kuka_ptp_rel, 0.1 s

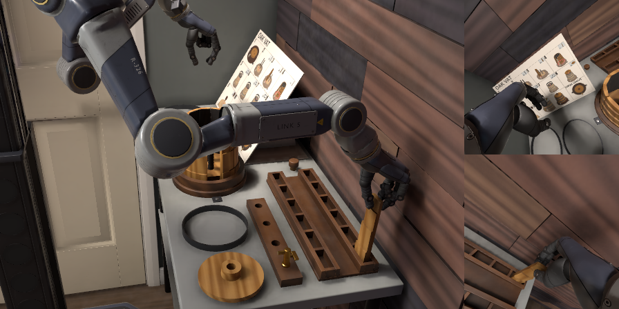R joints 49 47 -65 64 36 -52 8, 619 -325 150, 0 0 -100, 100 -1 0, 7, tips 15 34 125, 24 56 126, 6 57 126, -10 40 66, -21 39 60. L joints 35 -3 -14 130 9 -90 -13, 378 271 251, 0 0 -100, -100 -9 0, 24, tips 15 -27 125, 24 -66 126, 6 -66 125, -10 -40 66, -22 -39 60. Torso joints 789. Base. Camera 149 -1027 703, 21 84 -50, 97 -23 3

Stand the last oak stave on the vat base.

R: PTP_REL {A1 0.08, A2 -0.03, A3 -0.02, A4 0.23, A5 -0.08, A6 -0.14, A7 0.09}
R: GRIP(0.0)
R: SET_thumb({thumb_x 0.5, thumb_y 4.8, thumb_z -2.2})
R: SET_index({index_x -0.7, index_y -2.7, index_z -1.1})
R: SET_middle({middle_x -0.5, middle_y -2.5, middle_z -1.1})
R: SET_ring({ring_x 0.0, ring_y 0.0, ring_z -1.0})
R: SET_little({little_x 0.5, little_y 0.0, little_z -1.1})
L: GRIP(24.4)
